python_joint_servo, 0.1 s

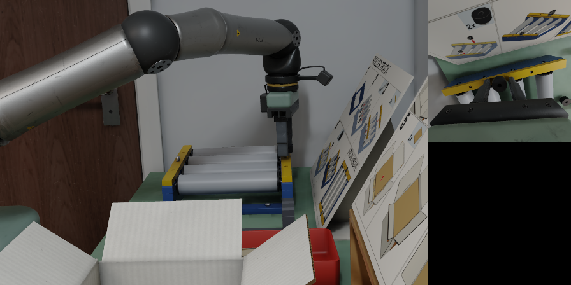R joints -5 65 65 61 -56 83 -111, 603 354 91, 0 0 -100, -19 -98 0, 42. Torso joints 463. Camera 575 -984 400, -9 97 -21, 100 7 -6
arm.servo_j([-0.087, 1.139, 1.143, 1.062, -0.984, 1.445, -1.930])
arm.gripper.move(0.042)
torso.move(0.463)

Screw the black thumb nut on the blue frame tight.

arm.servo_j([-0.078, 1.166, 1.195, 1.059, -1.033, 1.470, -2.199])
arm.gripper.move(0.002)
